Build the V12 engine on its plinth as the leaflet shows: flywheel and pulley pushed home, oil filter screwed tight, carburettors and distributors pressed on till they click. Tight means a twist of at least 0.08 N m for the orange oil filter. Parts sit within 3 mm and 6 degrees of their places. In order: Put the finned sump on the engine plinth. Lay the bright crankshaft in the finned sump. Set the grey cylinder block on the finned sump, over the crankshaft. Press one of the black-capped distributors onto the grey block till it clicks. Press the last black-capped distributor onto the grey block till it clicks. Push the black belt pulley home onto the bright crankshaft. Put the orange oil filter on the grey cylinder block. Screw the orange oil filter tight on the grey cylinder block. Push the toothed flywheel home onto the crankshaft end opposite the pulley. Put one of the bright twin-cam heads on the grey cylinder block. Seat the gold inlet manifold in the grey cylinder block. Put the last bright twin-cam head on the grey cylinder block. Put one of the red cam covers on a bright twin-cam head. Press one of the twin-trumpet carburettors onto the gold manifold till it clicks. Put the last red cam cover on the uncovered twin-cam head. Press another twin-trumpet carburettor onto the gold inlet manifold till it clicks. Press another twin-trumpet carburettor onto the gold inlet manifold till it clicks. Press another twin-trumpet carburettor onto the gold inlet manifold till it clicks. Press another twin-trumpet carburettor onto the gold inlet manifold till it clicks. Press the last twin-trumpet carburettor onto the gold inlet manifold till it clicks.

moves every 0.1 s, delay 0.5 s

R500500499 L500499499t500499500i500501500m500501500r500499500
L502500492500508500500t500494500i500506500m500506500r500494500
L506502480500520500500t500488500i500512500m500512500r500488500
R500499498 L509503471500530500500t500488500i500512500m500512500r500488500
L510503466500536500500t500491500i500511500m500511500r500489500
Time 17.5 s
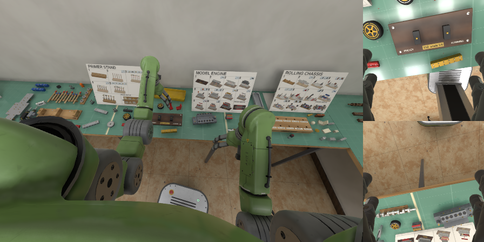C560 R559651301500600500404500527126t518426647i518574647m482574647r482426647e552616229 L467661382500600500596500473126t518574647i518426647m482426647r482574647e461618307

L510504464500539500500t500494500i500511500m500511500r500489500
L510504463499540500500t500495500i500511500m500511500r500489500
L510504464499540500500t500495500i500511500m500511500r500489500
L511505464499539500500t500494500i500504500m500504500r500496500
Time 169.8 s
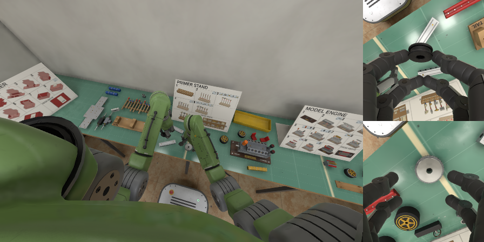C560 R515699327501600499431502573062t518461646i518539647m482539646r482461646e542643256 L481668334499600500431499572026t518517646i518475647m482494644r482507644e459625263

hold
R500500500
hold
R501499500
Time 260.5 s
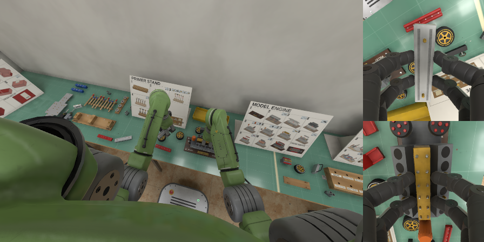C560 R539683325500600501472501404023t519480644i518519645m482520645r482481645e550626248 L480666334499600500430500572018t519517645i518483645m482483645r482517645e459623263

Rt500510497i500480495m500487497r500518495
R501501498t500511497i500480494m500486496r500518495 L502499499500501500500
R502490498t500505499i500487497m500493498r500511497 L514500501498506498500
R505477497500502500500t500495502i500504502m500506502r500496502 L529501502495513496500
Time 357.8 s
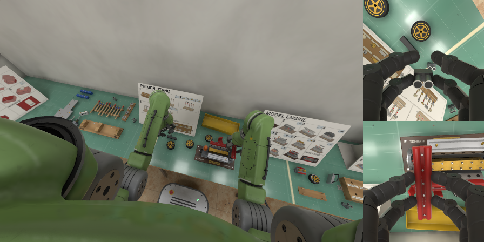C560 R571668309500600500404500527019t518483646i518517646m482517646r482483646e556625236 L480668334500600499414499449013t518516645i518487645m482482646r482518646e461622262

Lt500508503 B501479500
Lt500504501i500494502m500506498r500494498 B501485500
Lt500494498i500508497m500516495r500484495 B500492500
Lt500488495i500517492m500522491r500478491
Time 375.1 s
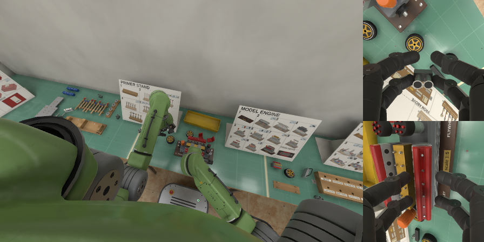C560 R520684308512588547477548415031t518477647i518523646m482523646r482477647e561632220 L480668334500600499414499449014t518517645i518486645m482481646r482518646e459622263

Lt500509504i500487505m500502500r500498500
Lt500508503i500489504
Lt500504501i500494502m500506498r500494498
Lt500494497i500508496m500515494r500485494
Lt500488495i500517493m500522491r500478491
hold
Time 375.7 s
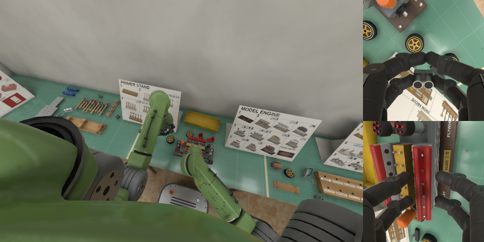C560 R520684308512588547477548415031t518477647i518523646m482523646r482477647e561632220 L480668334500600499414499449000t518510643i518495642m482482646r482518646e459622263

Lt500494498i500509496r500479491
Lt500498500i500502499m500518493r500482493
Lt500505502i500493503m500508497r500492497
Lt500509503i500487505m500502499r500498499
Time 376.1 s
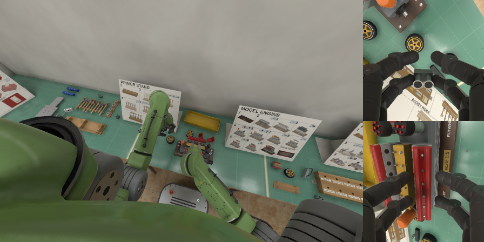C560 R520684308512588547477548415031t518477647i518523646m482523646r482477647e561632220 L480668334500600499414499449007t518513644i518490643m482482646r482518646e459622263

Li500489504
Lt500499500i500499500m500510497r500490497
Lt500490497i500513495m500519493r500481493
Lt500488495i500517492m500522491r500478491
Li500513494m500521491
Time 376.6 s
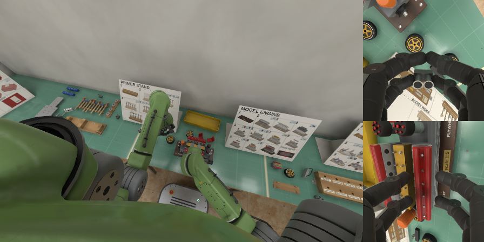C560 R520684308512588547477548415031t518477647i518523646m482523646r482477647e561632220 L480668334500600499414499449001t518511643i518494642m482482646r482518646e459622263

Lt500498499i500504498m500518493r500482493
Lt500505502i500493503m500508498r500492498
Lt500509504i500488505m500502500r500498500
Lr500497499
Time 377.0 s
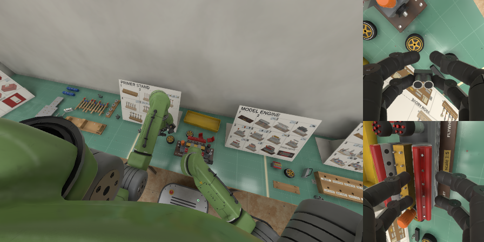C560 R520684308512588547477548415031t518477647i518523646m482523646r482477647e561632220 L480668334500600499414499449001t518510643i518493642m482482646r482518646e459622263

Lt500500499i500499500m500510496r500490496
Lt500491495i500513494m500519492r500481492
Lt500488495i500517493m500522491r500478491
Lt500492497i500512494m500521491r500479491
Lt500496499i500506497
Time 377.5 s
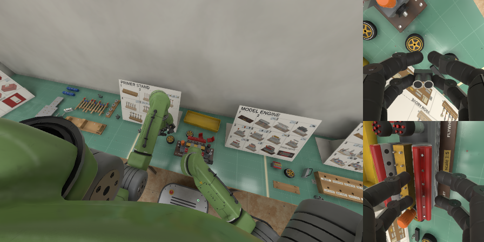C560 R520684308512588547477548415031t518477647i518523646m482523646r482477647e561632220 L480668334500600499414499449009t518514645i518489644m482482646r482518646e459622263

Lt500502501i500497501m500512496r500488496
Lt500509504i500488505m500502500r500498500
R500498499t500497500i500503500m500503500r500497500 Lt500509503
R500489494t500496500i500504500m500504500r500496500 Lt500505501i500494502m500505498r500494498
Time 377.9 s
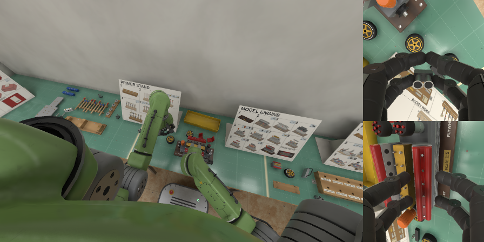C560 R520684308512588547477548415031t518477647i518523646m482523646r482477647e561632220 L480668334500600499414499449000t518509642i518496641m482483646r482517646e459622263

R502479488499502500500 L501500499500499500500t500494497i500508496m500515494r500485494
R513479487496512501500 L512500494500493500500t500487495i500517492m500522490r500478490
R525484491493524503500 L525500489500485500500t500489496
R534487493491532504500 L535501486500478499500t500494498i500508497m500521491r500479491
R538489494491534505500 L540501484499475499500t500502501i500498502m500513496r500487496e503498500
R539491496491534506500e493497502 L543501484499473499500t500509503i500488505m500503499r500497499e504500502
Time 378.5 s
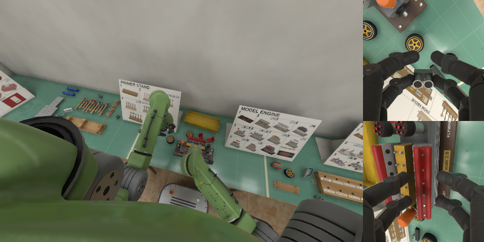C560 R520681306512588546477548415036t518474647i518526646m482526646r482474647e563631219 L480668334500600499414499448014t518516645i518487645m482482646r482518646e459622263

R539491498492534507500e492500504 L543501484500473499500t500509503m500502500r500498500e505498503
R540492502493534508500 L542502483500474498500t500505501i500493502m500505498r500495498e506499503
R540493505494534508500 L539503484500476498500t500494498i500507497m500515495r500485495
R540494508495534509500 L527510489500482498500t500488495i500517492m500522491r500478491
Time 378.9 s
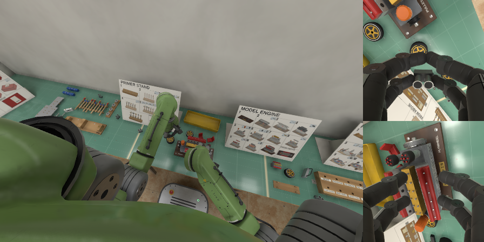C559 R529674303520592534451539422038t518473647i518527646m482527646r482473647e560629219 L490668331500600499426499432000t518508642i518496640m482483645r482517646e459620263

R539495512497534509500 L514518494500491499500i500515493
R537495513498532509500 L506520497500496499500i500509496r500479491
R534496512499529508500 L501517499500499499500t500502501i500498501m500513495r500487495
R529497510501524507500 L499510500t500509503i500488504m500503499r500497499
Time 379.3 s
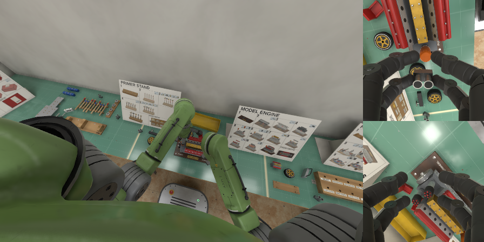C560 R546672301520597513415524453039t518473647i518527646m482527646r482473647e555628221 L508670323502600499458499409014t518517645i518486645m482481646r482518646e461620264

R522497507501519505500 Lt500509503i500488504m500502499r500498499
R512498503501511502500 L500500498t500504502i500493503m500505499r500495499
Re501493501 Lt500494498i500507498m500515495r500485495
Lt500487495i500517493m500522491r500478491
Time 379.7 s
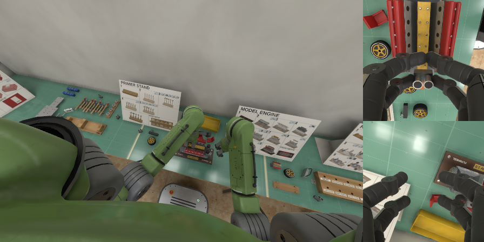C560 R564669306506600500400506504039t518473647i518527646m482527646r482473647e552627233 L516677320503600499475500403000t518509642i518497641m482482646r482517646e463623264

R499499499 Li500515493
Lt500495498i500509496
Lt500502501i500498501m500513495r500487495
L499500500t500509503i500488504m500503499r500497499
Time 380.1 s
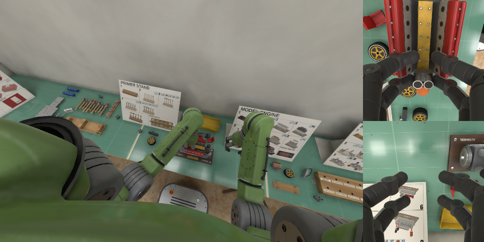C560 R572669308500600500404500527039t518473647i518527646m482527646r482473647e553627236 L516679320503600499475500403014t518516645i518486644m482482646r482518646e462623264

R499500499 Lt500509503i500488504m500502499r500498499
Lt500505501i500493502m500505498r500495498
R499499499 Lt500494498i500507497m500515495r500485495
Lt500488495i500517493m500522491r500478491
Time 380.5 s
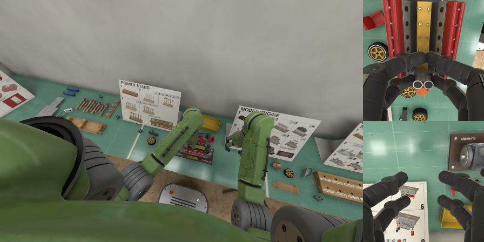C560 R572669309500600500404500527039t518473647i518527646m482527646r482473647e553627237 L516679320503600499475500403000t518508642i518496641m482482646r482517646e462623264

hold
Lt500494498i500509496
Lt500499500i500502499m500517493r500483493
Lt500506503i500492504m500507498r500493498
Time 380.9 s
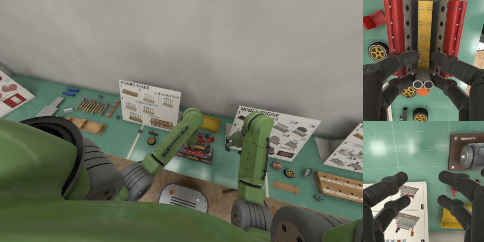C560 R572669309500600500404500527039t518473647i518527646m482527646r482473647e553627236 L516679320503600499475500403014t518516645i518486644m482482646r482518646e462623264

Lt500509503i500487505m500502500r500498500
Li500489504
Lt500499499i500501499m500511496r500489496
Lt500490496i500514494m500520492r500480492
Lt500488495i500517492m500522490r500478490
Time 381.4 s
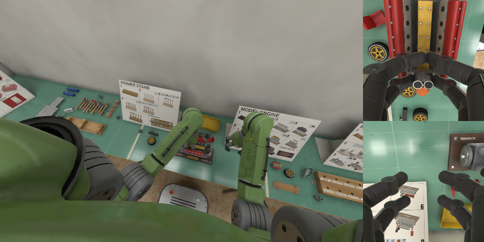C560 R572669309500600500404500527039t518473647i518527646m482527646r482473647e553627236 L516679320503600499475500403000t518509643i518496641m482482646r482517646e462623264

Lt500492497i500512495m500521491r500479491
Lt500498500i500503499m500518493r500482493
Lt500505502i500493503m500508497r500492497
Lt500508503i500488504m500502499r500498499
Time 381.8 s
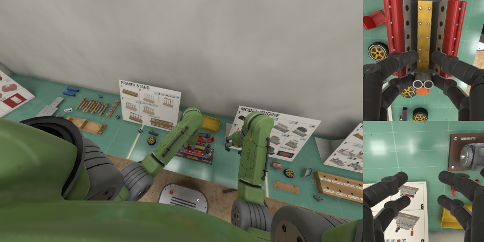C560 R572669309500600500404500527039t518473647i518527646m482527646r482473647e553627236 L516679320503600499475500403011t518515644i518488644m482482646r482518646e462623264

Li500489504
Lt500500501i500499500m500510497r500490497
Lt500491497i500512495m500519493r500481493
Lt500488495i500516493m500522491r500478491
Lt500492496
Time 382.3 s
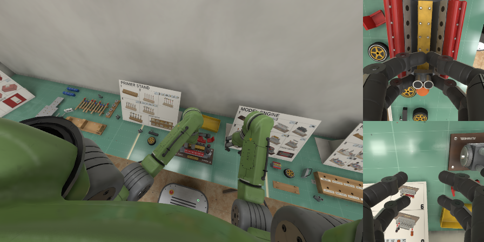C560 R572669309500600500404500527039t518473647i518527646m482527646r482473647e553627236 L516679320503600499475500403001t518511643i518494642m482482646r482518646e462623264

Lt500497498i500505498m500520492r500480492
Lt500504502i500495503m500510497r500490497
Lt500509503i500488505m500502500r500498500
hold
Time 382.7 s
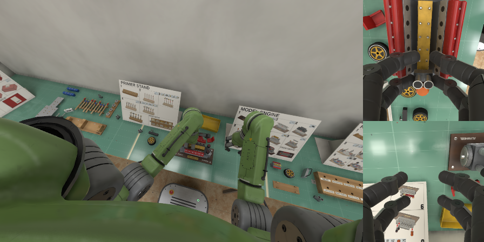C560 R572669309500600500404500527039t518473647i518527646m482527646r482473647e553627236 L516679320503600499475500403001t518510644i518493642m482482646r482518646e462623264

Lt500501500i500499500m500510496r500490496
Lt500491496i500512494m500519492r500481492
Lt500488495i500516492m500522490r500478490
Li500512494m500521491r500479491
Lt500497499i500504498m500519492r500481492
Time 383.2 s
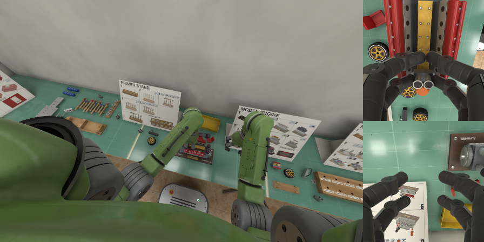C560 R572669309500600500404500527039t518473647i518527646m482527646r482473647e553627236 L516679320503600499475500403003t518512644i518493643m482482646r482518646e462623264

Lt500505502i500494503m500509497r500491497
Lt500509503i500488505m500502499r500498499
Lt500508503
Lt500502501i500497501m500507498r500493498
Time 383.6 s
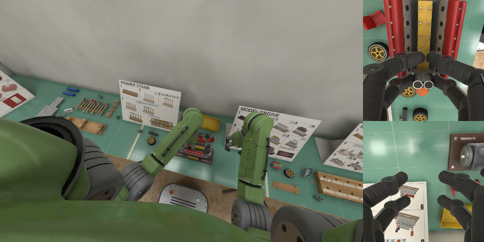C560 R572669309500600500404500527039t518473647i518527646m482527646r482473647e553627236 L516679320503600499475500403000t518509642i518496641m482482646r482517646e462623264

Lt500493497i500510496m500516494r500484494
Lt500488495i500517492m500522491r500478491
Li500514494
Lt500495498i500507496
Lt500499500i500501500m500516494r500484494
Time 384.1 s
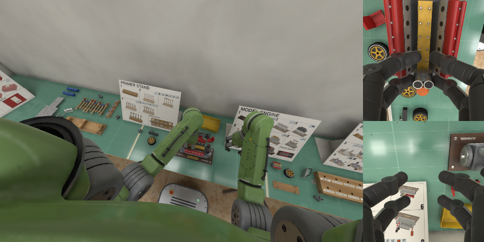C560 R572669309500600500404500527039t518473647i518527646m482527646r482473647e553627236 L516679320503600499475500403014t518516645i518486645m482481646r482519646e462623264

Lt500506503i500491504m500506499r500494499
Lt500509504i500488505m500502500r500498500
hold
Lt500498499i500503499m500512496r500488496
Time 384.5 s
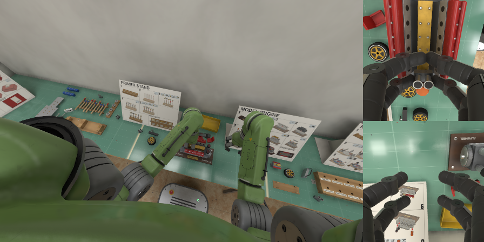C560 R572669309500600500404500527039t518473647i518527646m482527646r482473647e553627236 L516679320503600499475500403000t518509642i518496640m482483645r482517646e462623264

Lt500489495i500515493m500520491r500479491
Lt500488494i500517492m500522490r500478490
Lt500493497i500511495m500521491
Lt500499500i500501500m500516494r500484494
Lt500506503i500491504m500506498r500494498
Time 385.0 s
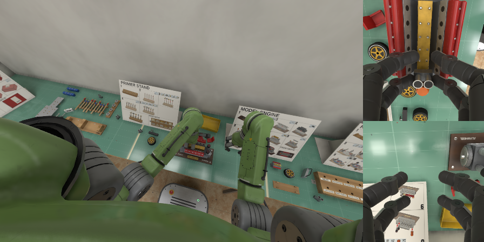C560 R572669309500600500404500527039t518473647i518527646m482527646r482473647e553627236 L516679320503600499475500403014t518516646i518486645m482482646r482518646e462623264

L499499499499500498500t500509503i500488504m500502499r500498499
L499499499499500496500t500507502i500490503m500503499r500496499
L499501500t500497499i500503499m500513496r500487496
L499502500t500489495i500515493m500521491r500479491
L500503499500501499500t500489495i500516493m500522491r500479491
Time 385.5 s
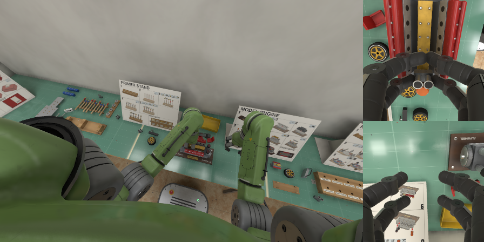C560 R572669309500600500404500527039t518473647i518527646m482527646r482473647e553627236 L516679320503600499475500403000t518509643i518496641m482482646r482517646e462623264

L500504499t500493497i500510495m500521491r500479491
L500504499t500500501i500500501m500515494r500485494
L500504499t500507503i500490504m500505498r500495498
Lt500509503i500488504m500502499r500498499
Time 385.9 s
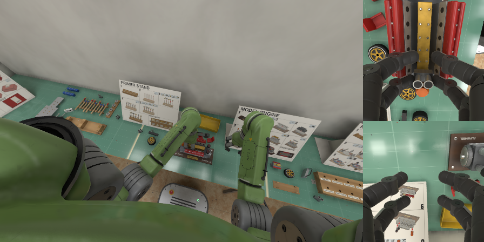C560 R572669309500600500404500527039t518473647i518527646m482527646r482473647e553627236 L516679320507600498475500403013t518516645i518487644m482482646r482518646e462624263

L499501499t500507502i500491503m500503499r500496499
Lt500497499i500504499m500512496r500487496
Lt500489496i500515494m500521492r500479492
Lt500488495i500516493r500479491
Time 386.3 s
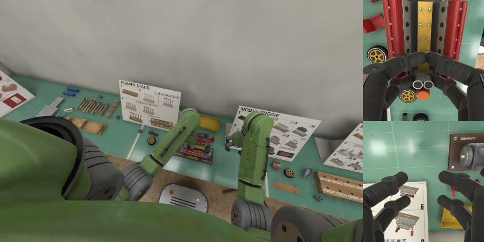C560 R572669309500600500404500527039t518473647i518527646m482527646r482473647e553627236 L516681321508600498474500403000t518509643i518496641m482482646r482517646e461625263

Lt500493497m500521492
Lt500498499i500504498m500519493r500481492
Lt500505502i500494503m500509498r500491498
Lt500509504i500488505m500502500r500498500
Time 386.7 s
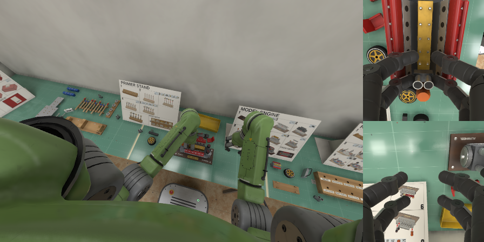C560 R572669309500600500404500527039t518473647i518527646m482527646r482473647e553627237 L516681321508600498474500404013t518516645i518487644m482482645r482518646e462625263

Lt500508503
Lt500499500i500500499m500511497r500489497
Lt500490496i500513494m500519492r500480492
Lt500488495i500516492m500521491r500478491
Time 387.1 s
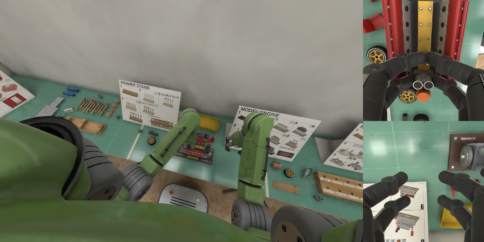C560 R572669309500600500404500527039t518473647i518527646m482527646r482473647e553627237 L516681321508600498474500404000t518509642i518496641m482483645r482517645e461625263

Li500511495
Lt500497498i500505498m500519492r500480491
Lt500504502i500495503m500510497r500490497
Lt500510503i500488505m500502500r500497500
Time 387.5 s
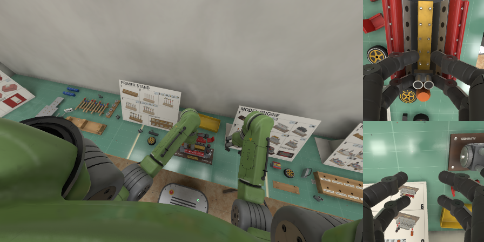C560 R572669309500600500404500527039t518473647i518527646m482527646r482473647e553627237 L516681321508600498474500404010t518514645i518488644m482482646r482518646e462625263

Lt500508503
Lt500502501i500496501m500507498r500492498
Lt500492497i500510496m500516494r500483494
Lt500488495i500517492m500521491r500478490
L499503499
L499506499i500507496r500479491
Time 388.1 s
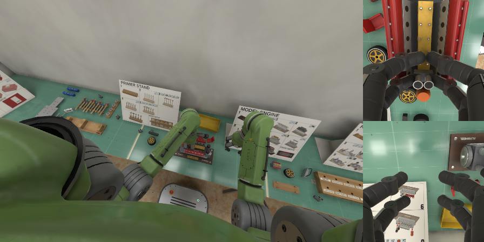C560 R572669309500600500404500527039t518473647i518527646m482527646r482473647e553627237 L516681321508600498474500404003t518512644i518493643m482482646r482518646e462625263

L499508498t500501501i500499501m500514495r500486495
L499510498t500508503i500489504m500503499r500496499
L499511499t500509503i500488505m500502500r500498500
L499511499t500506502i500492503m500504500r500495500
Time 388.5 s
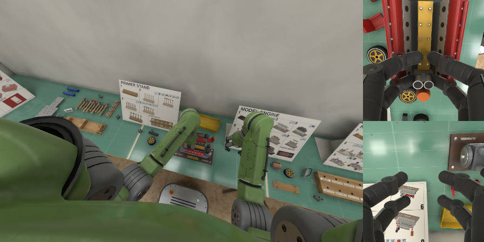C560 R572669309500600500404500527039t518473647i518527646m482527646r482473647e553627237 L516681321508600498474500404000t518509642i518496641m482483646r482517646e461625263

Lt500501500i500499500m500506499r500493499
Lt500498499i500502499
L499505498
L499499498t500499500m500505500
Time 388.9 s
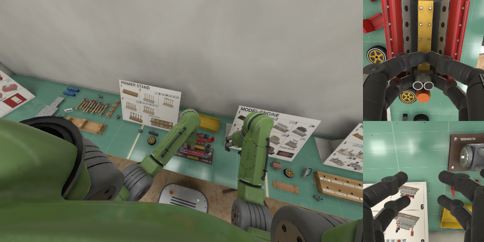C559 R572669309500600500404500527039t518473647i518527646m482527646r482473647e553627237 L516682321507600498474500404000t518510643i518494642m482483645r482518645e462625264

L499498499
Lm500507499r500493499
Lt500499500i500502500m500508498r500491498
Lt500498499i500503499m500509497r500490497
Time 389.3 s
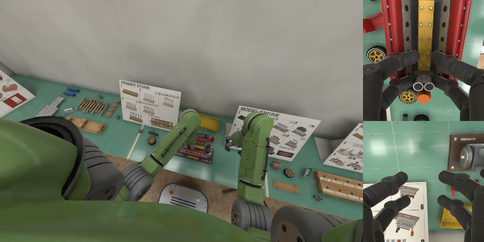C559 R572669309500600500404500527039t518473647i518527646m482527646r482473647e553627237 L516683322507600499474500404012t518515645i518488644m482483644r482519644e462625264

Lt500497499i500504499m500511497r500489497
Lt500497499i500505498m500512496r500488496
Lt500497499i500505498m500513495r500486495
Lt500497499i500505498m500514495r500485495
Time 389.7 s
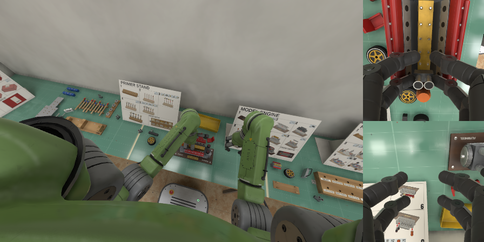C560 R572669309500600500404500527039t518473647i518527646m482527646r482473647e553627236 L516682321507600498474500404010t518515645i518488644m482482646r482518646e461625263

Lt500497499i500504498m500516494r500484494
Lt500497498i500504498m500517493r500482493
Lt500497499i500504498m500518493r500481493
Lt500496498i500505498m500519492r500480492
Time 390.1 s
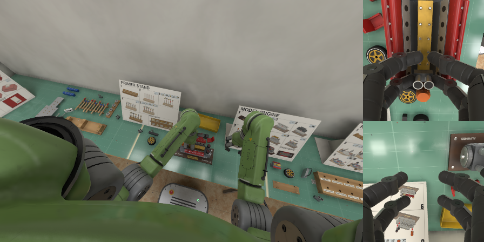C560 R572669309500600500404500527039t518473647i518527646m482527646r482473647e553627237 L516682321508600498474500404002t518511644i518493642m482483646r482518646e461625263

Lt500501500i500499500m500514495r500485495
Lt500507503i500490504m500504499r500496499
Lt500508503i500488504m500502499r500497499
Lt500504502i500494503m500506498r500494498
Lt500495497i500507497m500515494r500485494
Lt500488495i500516493m500522491r500478491
hold
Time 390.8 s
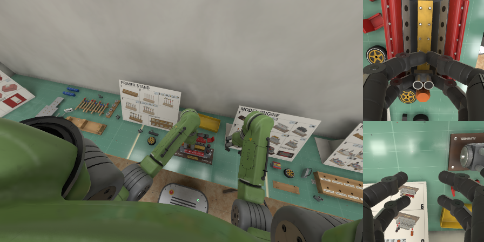C560 R572669309500600500404500527039t518473647i518527646m482527646r482473647e553627237 L516682321508600498474500404000t518509643i518496641m482483646r482518646e461625263

Lt500495498i500508496
Lt500500501i500501499m500516494r500484494
Lt500507503i500492504m500506499r500494499
Lt500509503i500488505m500502500r500498500
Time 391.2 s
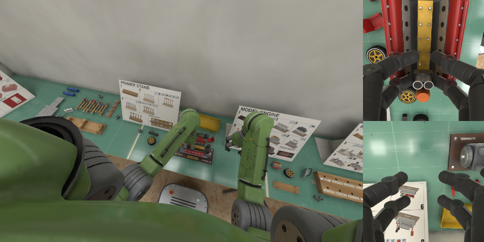C560 R572669309500600500404500527039t518473647i518527646m482527646r482473647e553627237 L516682321508600498474500404005t518512644i518491643m482482645r482518645e461625263

Lt500506502i500492503m500505499r500495499
Lt500496498i500505498m500514495r500485495
Lt500488495i500516492m500521491r500478491
Li500515493m500521491
Lt500494498i500509496r500479491
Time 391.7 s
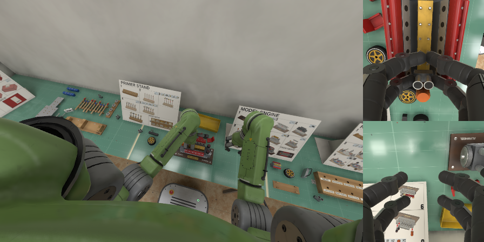C560 R572669309500600500404500527039t518473647i518527646m482527646r482473647e553627237 L516682321508600498474500404003t518512644i518493642m482482646r482518646e461625263

Lt500502501i500498501m500513495r500487495
Lt500509503i500488504m500503499r500497499
Li500488504m500502499
Lt500505502i500493503m500505499r500494499
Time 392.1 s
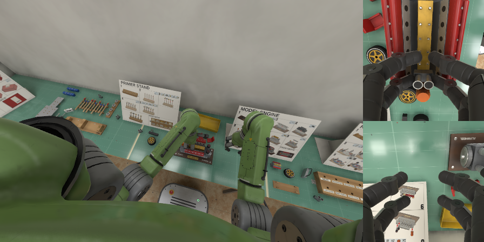C560 R572669309500600500404500527039t518473647i518527646m482527646r482473647e553627237 L516682321508600498474500404000t518509642i518496641m482483646r482517646e461625263

Lt500494498i500507497m500514495r500485495
Lt500488495i500517493m500522491r500478491
Lm500521491
Li500509496
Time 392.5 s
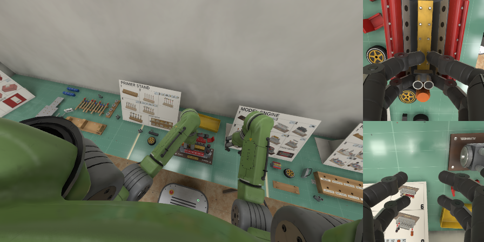C560 R572669309500600500404500527039t518473647i518527646m482527646r482473647e553627237 L516682321508600498474500404010t518515645i518489644m482482646r482518646e461625263

Lt500501500i500500501m500515494r500485494
Lt500508503i500490504m500505499r500495499
Lt500509503i500488504m500502499r500498499
Lt500506502i500491503m500503499r500496499
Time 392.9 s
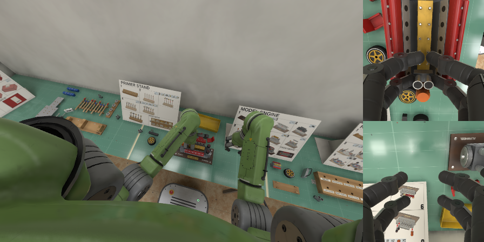C560 R572669309500600500404500527039t518473647i518527646m482527646r482473647e553627237 L516682321508600498474500404000t518509642i518496641m482482645r482517646e461625263

Lt500496499i500504498m500512496r500487495
Lt500488496i500515493m500521492r500479491
Lt500489496i500516493r500478491
Li500510495r500479491
Li500505498m500520492
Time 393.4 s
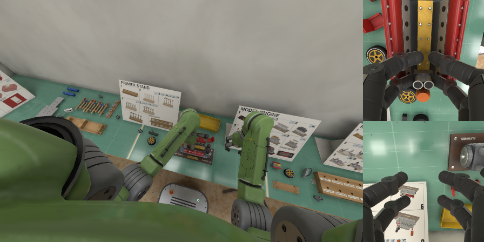C560 R572669309500600500404500527039t518473647i518527646m482527646r482473647e553627237 L516682321508600498474500404012t518516645i518488644m482482646r482518646e461625263

Lt500502501i500497502m500512496r500488496
Lt500509503i500487505m500502500r500498500
Lt500509503
Lt500506502i500491503m500503499r500496499
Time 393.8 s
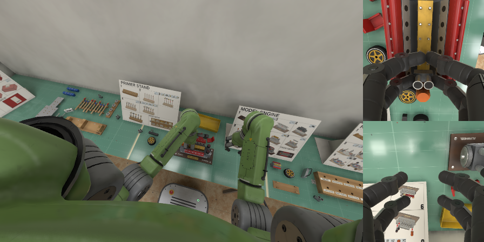C560 R572669309500600500404500527039t518473647i518527646m482527646r482473647e553627237 L516682321508600498474500404000t518508643i518496640m482483645r482518645e461625263

Lt500503500i500496501m500502499r500497499
Lt500504501i500495501m500499500r500501500
Lt500506501i500492502m500495501r500504501
Lm500495501r500505501
Li500495501m500495501r500505501
